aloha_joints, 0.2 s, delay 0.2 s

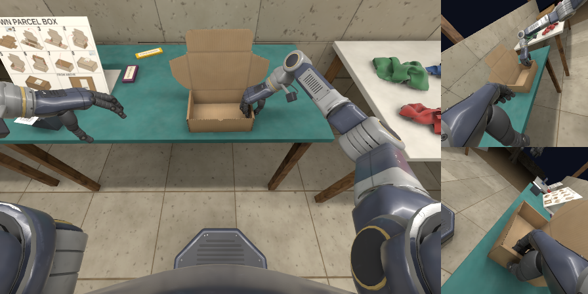R joints 24 69 -68 45 98 -80 -78, 592 -119 830, 0 3 -100, -2 100 3, 5, tips 16 34 124, 21 54 125, 4 55 125, -12 55 122, -27 55 109. L joints 96 84 -76 108 119 -68 -35, 393 302 1003, 7 -19 -98, -69 70 -18, 85, tips 15 3 124, 21 -97 125, 4 -97 125, -13 -97 122, -28 -97 106. Torso joints 520. Base. Head 0 58. Camera 101 1 1366, 53 0 -85, 0 -100 0
[1.675, 1.467, -1.318, 1.884, 2.075, -1.191, -0.606, 0.89, 0.015, 0.003, 0.124, 0.021, -0.097, 0.125, 0.004, -0.097, 0.125, -0.013, -0.097, 0.122, -0.028, -0.097, 0.106, 0.427, 1.205, -1.189, 0.790, 1.707, -1.397, -1.359, 0.05, 0.016, 0.034, 0.124, 0.021, 0.054, 0.125, 0.004, 0.055, 0.125, -0.012, 0.055, 0.122, -0.027, 0.055, 0.109, 0.520, 0.000, 0.000, 0.000, 0.000, 1.011]

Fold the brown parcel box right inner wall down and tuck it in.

[1.673, 1.472, -1.318, 1.880, 2.080, -1.193, -0.607, 0.89, 0.015, 0.003, 0.124, 0.021, -0.097, 0.125, 0.004, -0.097, 0.125, -0.013, -0.097, 0.122, -0.028, -0.098, 0.106, 0.337, 1.250, -1.155, 0.611, 1.720, -1.407, -1.439, 0.00, 0.016, 0.049, 0.120, 0.020, 0.045, 0.122, 0.004, 0.050, 0.123, -0.012, 0.053, 0.121, -0.027, 0.055, 0.109, 0.519, 0.000, 0.000, 0.000, -0.002, 1.010]
